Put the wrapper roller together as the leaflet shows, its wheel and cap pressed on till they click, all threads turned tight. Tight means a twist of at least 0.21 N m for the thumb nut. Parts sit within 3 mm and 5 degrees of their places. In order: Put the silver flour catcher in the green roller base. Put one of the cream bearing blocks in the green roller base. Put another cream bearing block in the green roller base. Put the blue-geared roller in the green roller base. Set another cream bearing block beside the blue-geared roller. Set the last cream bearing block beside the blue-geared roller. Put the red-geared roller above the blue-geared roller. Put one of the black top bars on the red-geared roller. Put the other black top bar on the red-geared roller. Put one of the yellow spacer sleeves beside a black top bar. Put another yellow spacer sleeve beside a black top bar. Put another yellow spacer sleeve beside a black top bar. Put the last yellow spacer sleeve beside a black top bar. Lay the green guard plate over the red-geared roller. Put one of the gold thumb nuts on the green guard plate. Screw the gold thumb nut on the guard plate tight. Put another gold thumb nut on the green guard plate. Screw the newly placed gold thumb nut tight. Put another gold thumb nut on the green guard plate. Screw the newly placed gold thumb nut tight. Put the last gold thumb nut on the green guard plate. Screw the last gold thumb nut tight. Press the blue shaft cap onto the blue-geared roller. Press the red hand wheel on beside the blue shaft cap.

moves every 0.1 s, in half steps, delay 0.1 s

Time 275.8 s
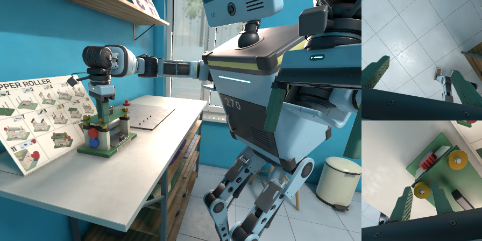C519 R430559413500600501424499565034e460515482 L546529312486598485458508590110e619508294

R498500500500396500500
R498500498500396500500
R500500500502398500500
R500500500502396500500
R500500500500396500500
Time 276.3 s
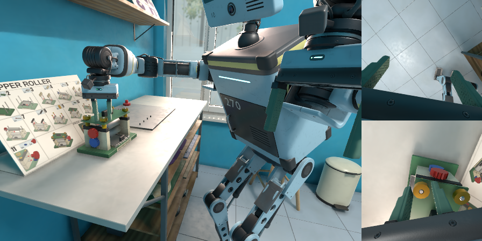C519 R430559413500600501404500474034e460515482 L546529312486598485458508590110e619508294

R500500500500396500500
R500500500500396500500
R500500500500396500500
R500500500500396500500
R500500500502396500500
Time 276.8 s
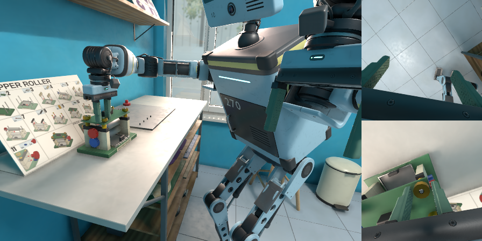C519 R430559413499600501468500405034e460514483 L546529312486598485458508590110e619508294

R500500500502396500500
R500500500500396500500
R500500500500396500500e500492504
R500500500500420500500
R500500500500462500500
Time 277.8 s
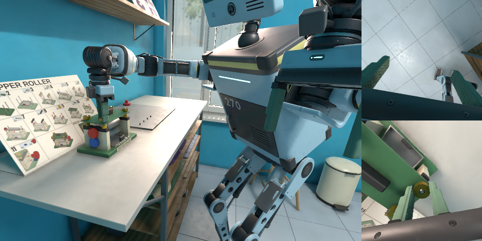C519 R430560413499600501567501426026e460513483 L546529312486598485458508590110e619508294

hold
R500500500502524500500
R500500500500564500500
R500500500500594500500
R500500500500602500500
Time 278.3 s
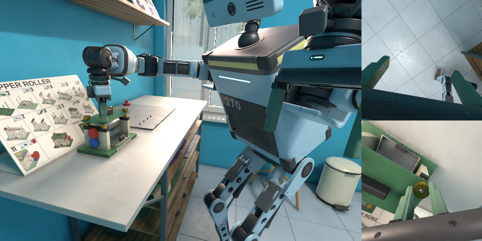C519 R430560413499600501540501408025e460513483 L546529312486598485458508590110e619508294

R500500500500604500500
R500500500500604500500
R500500500498604500500
R500500500498604500500
R500500500498604500500
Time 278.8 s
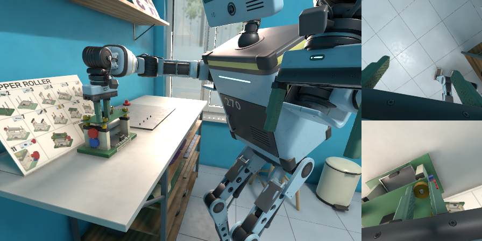C519 R430560413500600501447501415025e460514482 L546529312486598485458508590110e619508294

R500500500498604500500
R500500500498604502500
R500500500500606502500e500496502
R500500500500606502500
R500500500500604502500
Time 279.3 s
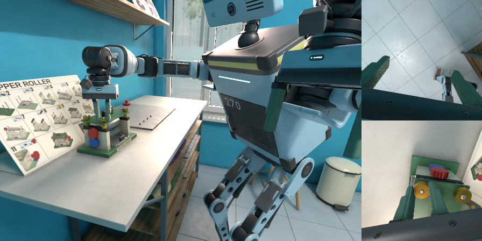C519 R430560413500600501400500498025e460514482 L546529312486598485458508590110e619508294

R500500500500604502500
R500500500500604502500
R500500500500604502500
R498500500500604502500
R498500500500604502500
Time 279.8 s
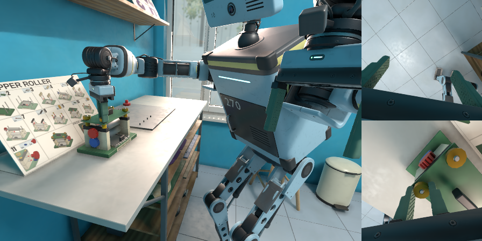C519 R430560413500600501443500582025e460515482 L546529312486598485458508590110e619508294

R498500500500604502500
R498500500500604502500
R498500500500604502500
R498500500500604502500e500496502
R498500500500604502500
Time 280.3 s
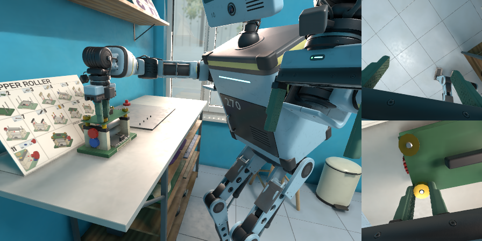C519 R430560413500600501536499593025e460516482 L546529312486598485458508590110e619508294

R498500500500606502500
R498500500500604502500
R498500500500604500500
R500500500500604500500
R500500500500580500500
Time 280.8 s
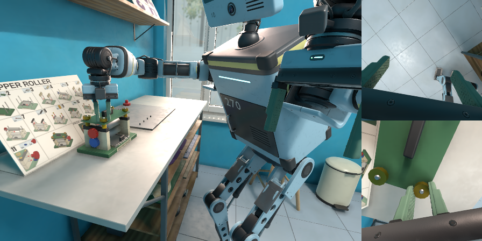C519 R430560413500600500598500522025e460516482 L546529312486598485458508590110e619508294

R500500500502540500500
hold
hold
R500500500500500500510
R500500500500500500509
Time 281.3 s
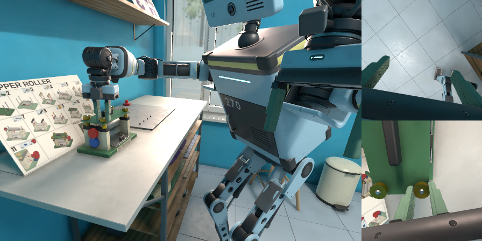C519 R430560413500600501600500494028e460517482 L546529312486598485458508590110e619508294

hold
hold
R500500500500492500500
R500500500500456500500
R500500500502418500500
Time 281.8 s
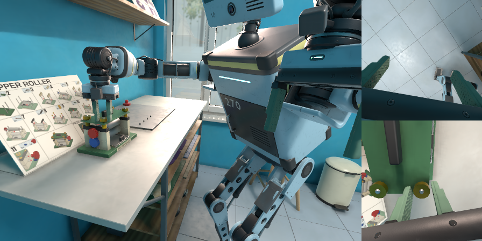C519 R430560413500600501600500501034e460517482 L546529312486598485458508590110e619508294

R500500500502400500500
R500500500500396500500
R500500500500396500500
R500500500500396500500
R500500500500396500500
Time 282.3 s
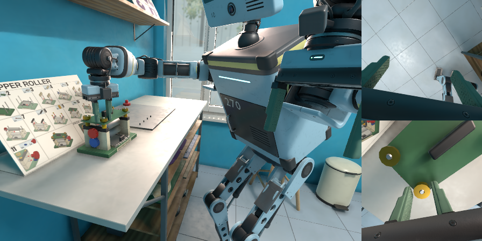C519 R430560413500600501558499581034e460516482 L546529312486598485458508590110e619508294

R500500500500396500500
R500500500500396500500
R500500500500396500500e500492504
R500500500500396500500
R500498500500396500500
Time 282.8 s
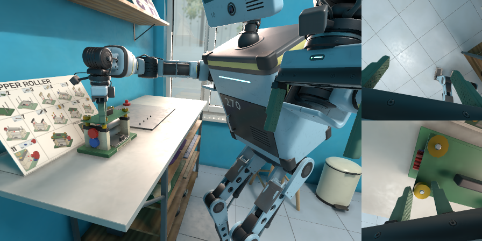C519 R430560413500600501465499594034e460515482 L546529312486598485458508590110e619508294

R500500502500396500500
R498500502500396500500
R498500500500396500500
R500500498500396500500
R500500500500396500500
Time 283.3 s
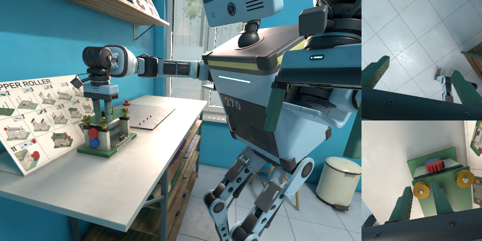C519 R430560413500600501403499522034e460515483 L546529312486598485458508590110e619508294

R500500500502396500500
R500500500502396500500
R500500500500396500500
R500500500500396500500
R500500500500396500500
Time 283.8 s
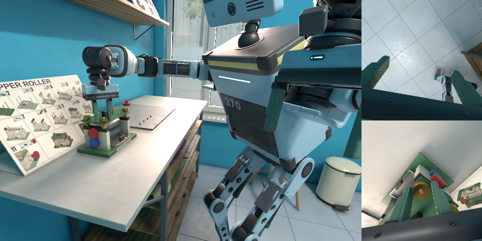C519 R430560413499600501427500432034e460514482 L546529312486598485458508590110e619508294

R500500500500396500500
R500500500500402500500
R500500500500440500500
R500500500500478500500
hold
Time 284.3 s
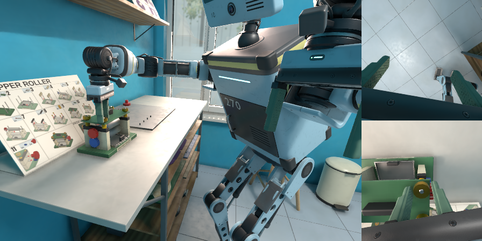C519 R430560413499600501494501400034e460514483 L546529312486598485458508590110e619508294

R500500500500500500466
hold
hold
hold
R500500500500508500500
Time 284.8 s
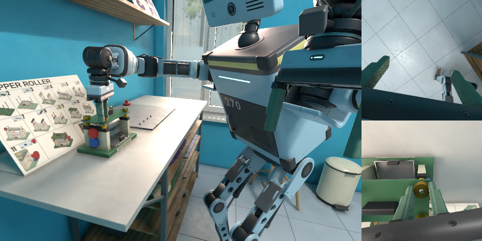C519 R430560413499600501495501400025e460514483 L546529312486598485458508590110e619508294

R500500500500544500500
R500500500500582500500e500494500
R500500500500600500500
R500500500500602500500
R500500500500602500500
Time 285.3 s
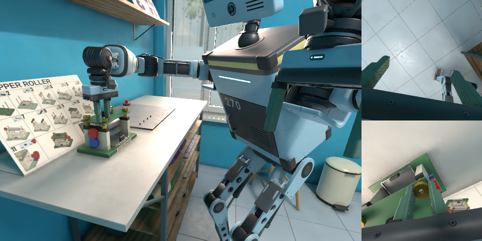C519 R430560413499600501438500421025e460514483 L546529312486598485458508590110e619508294

R500500500500602500500
R500500500498602500500
R500500500498604500500
R500500500498604500500
R500500498498602500500
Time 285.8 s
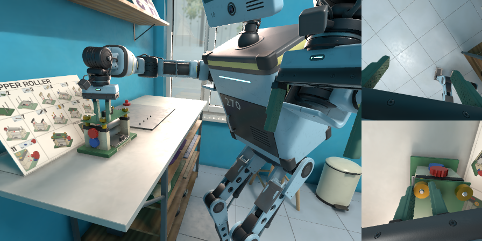C519 R430560413500600501400500506025e460515482 L546529312486598485458508590110e619508294

R500500498500602500500
R498500500498602502500
R498500500498602502500
R498500500500604500500
R498500500500604500500e500496500
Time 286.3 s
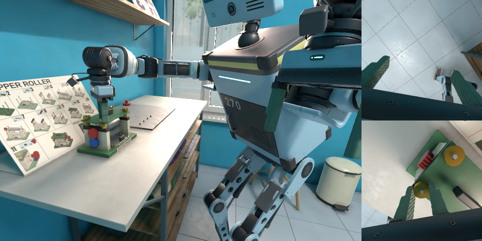C519 R430560413500600501440499580025e460515482 L546529312486598485458508590110e619508294

R498500500500604500500
R498500500500602502500
R498500500500602502500
R498500500500602502500
R498500500500596502500
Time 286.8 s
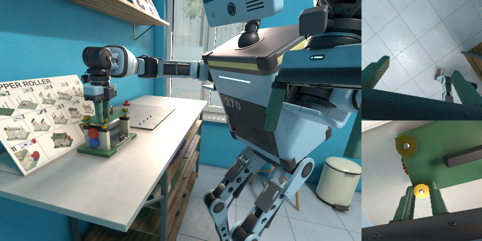C519 R430560413500600501541499591025e460515482 L546529312486598485458508590110e619508294

R498500500500560500500
R498500500500524500500
hold
hold
R500500500500504500513
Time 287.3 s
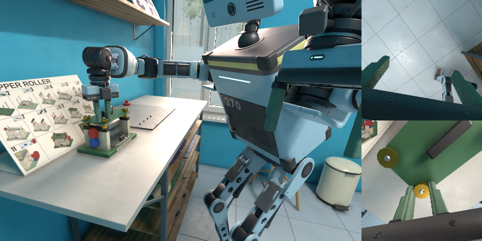C519 R430560413500600501570499572025e460516482 L546529312486598485458508590110e619508294

hold
hold
hold
R500496500
R500478500
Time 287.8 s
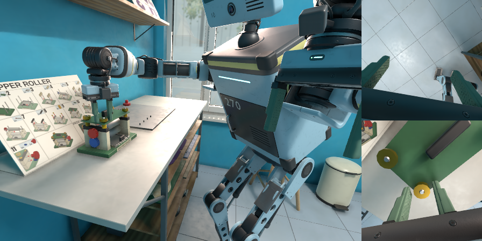C519 R430560413500600501571499571038e460516482 L546529312486598485458508590110e619508294

R500454504500500502500
R498440524505500506500
R495442553509500509500e499458534
R492464581513500515500e502450562
R492488601518498518497e506460580
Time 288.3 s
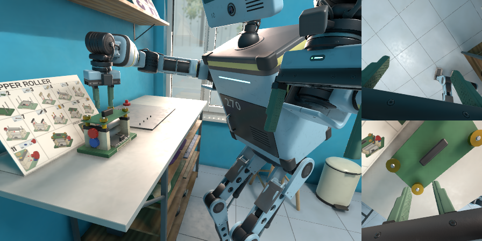C519 R430547421494600506571500570038e460509486 L546529312486598485458508590110e619509294

R490498609520498520500e508472584
R490502609520500522500e516472583
R488504608520500522500e517480577
R490508609522498522500e519496577
R490518607522498522500e521506572
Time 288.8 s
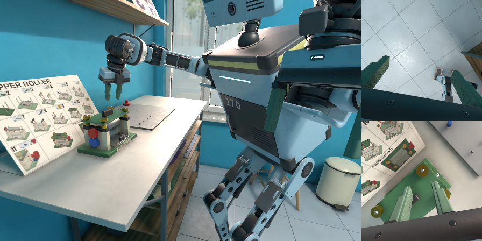C519 R428547451475594524570501571035e464501508 L546529312486598485458508590110e619508294

R490526603522500520500e523512570
R491536599520500520500e524520566
R491546593520500520500e524522560
R492556587520500520500
R491558579520498520500
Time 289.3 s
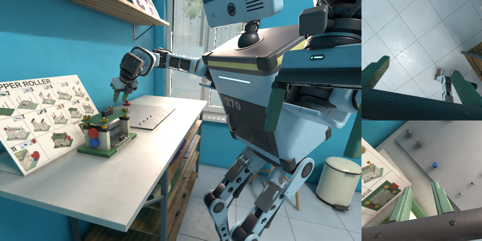C519 R426557478457580541569500572035e470505527 L546529312486598485458508590110e619509294

R494552567518498516500
R495536549511500511500
R498520526507500505500
R499506508
hold
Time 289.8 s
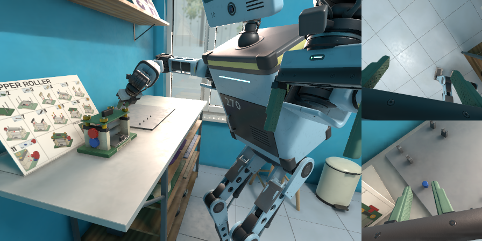C519 R425567491448570549568499573035e475511536 L546529312486598485458508590110e619508294

R500500500
R500502502
R493514509
R484528518500502502500
R474542525
R471550529
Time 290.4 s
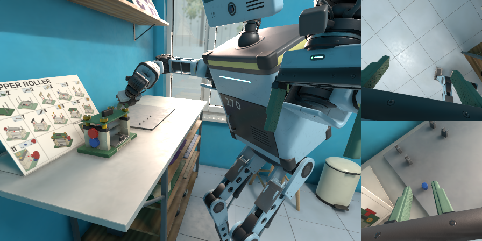C519 R423570493448570550569499572035e475512536 L546529312486598485458508590110e619508294

R476554524
R485554515e498510498
R494548505
R498540500
R500524500
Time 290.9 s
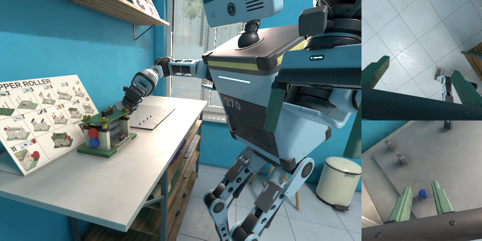C519 R418584499448570550569500572035e475516536 L546529312486598485458508590110e619508294

hold
R502500500498500500500
R500500500498500500465
R500500500
hold
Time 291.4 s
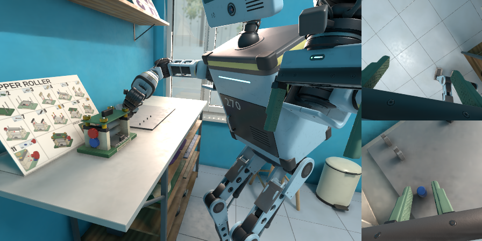C519 R418587499448570549569501572031e475517536 L546529312486598485458508590110e619508294

hold
R500496500
R500474500
R500450500
R504434496
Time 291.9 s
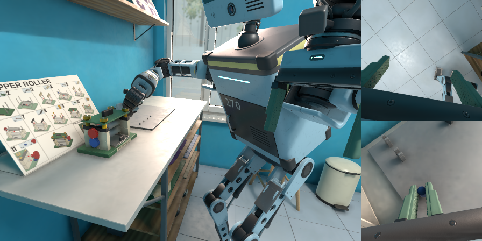C519 R418585499448570549569500572015e475517536 L546529312486598485458508590110e619508294

R507432491
R509452489492504499500
R511478487482508496500
R511492487475512494500e509488513
R511498485469514495500
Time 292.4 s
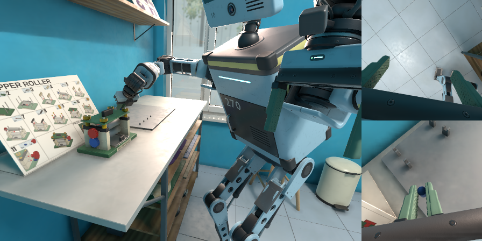C519 R420571496450574546571505570015e477513539 L546529312486598485458508590110e619508294

R510500483465514495500
R510504483465514493500
R512504483467514493500
R512504483467514493500
R514506481465514493500
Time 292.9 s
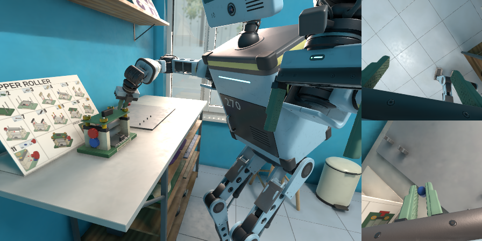C519 R423571492459587527580520556015e481513544 L546529312486598485458508590110e619508294

R514506479465514493500
R514506479467512495500
R514506479467512495500
R514506479465514493500
R514504479465514493500
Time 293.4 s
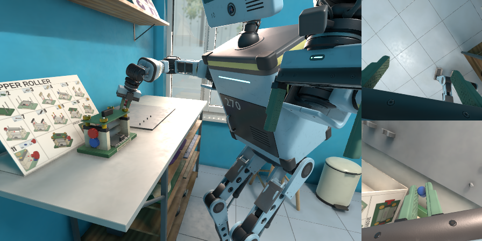C519 R427573486466594503588531537015e486514549 L546529312486598485458508590110e619508294

R514504479465514493500
R514504479467514493500
R512504479467514493500
R512504477465512495500
R512502479465512495500
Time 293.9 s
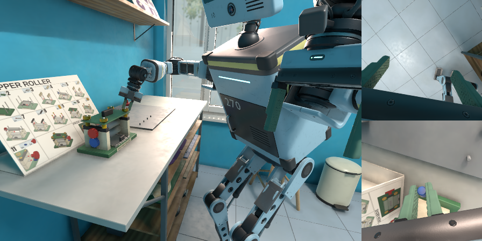C519 R430574480470592477593534513015e492516554 L546529312486598485458508590110e619508294

R512502479467514493500
R512502479467514493500
R514502479465514493500
R512502481465514493500
R510502481467512495500
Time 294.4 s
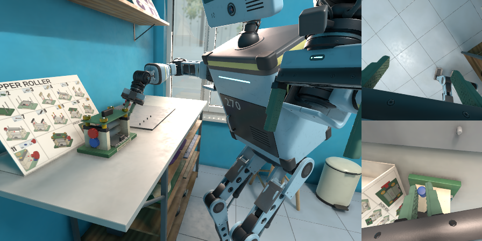C519 R434575474470582452595530490015e498517558 L546529312486598485458508590110e619508294

R508500479469512495500
R506502475473510494500
R501508470484506498500
R497514468
R496510478
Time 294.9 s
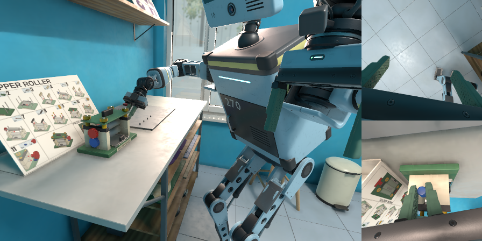C519 R435576467467569436594521474015e500518560 L546529312486598485458508590110e619508294

hold
hold
hold
R500514496
R499528492
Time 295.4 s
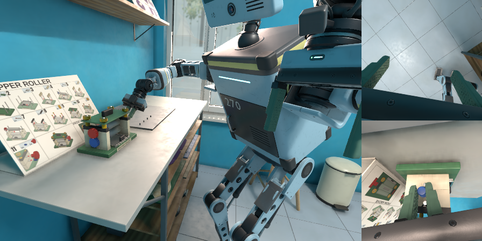C519 R435577465467569436594521474015e498518558 L546529312486598485458508590110e619508294

R499528490
R497516488
R497506490e485494491
R499502490e489494491
R497498490
